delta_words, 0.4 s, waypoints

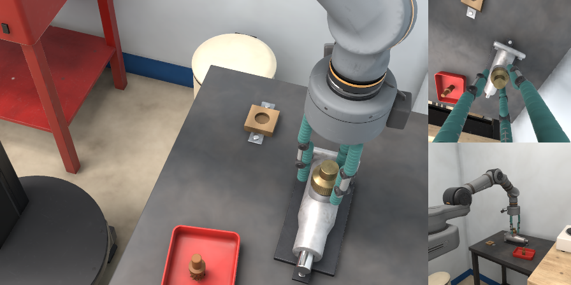R 157 695 468, -1 100 0, 68 1 73, 51. Camera 792, 0 80 61, 100 0 0

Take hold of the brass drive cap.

R right 0 ccw 50
